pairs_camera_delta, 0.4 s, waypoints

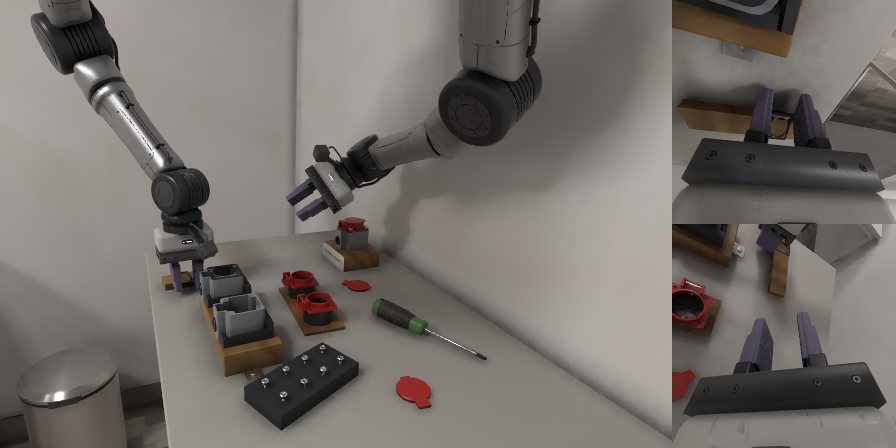R -75 -35 844, -83 56 2, -52 -78 33, 30. L -279 106 785, -4 95 30, -87 11 -49, 26. Base. Camera 372, 4 -95 -30

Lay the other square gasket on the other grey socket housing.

R: position x=+0 y=+0 z=+0 rotation rx=+0.2 ry=-0.1 rz=+0.0 | L: position x=+27 y=-56 z=-50 rotation rx=-0.2 ry=+0.6 rz=+0.2 grip=-2 | base forward=+0 left=+0 turn_left=+0.0
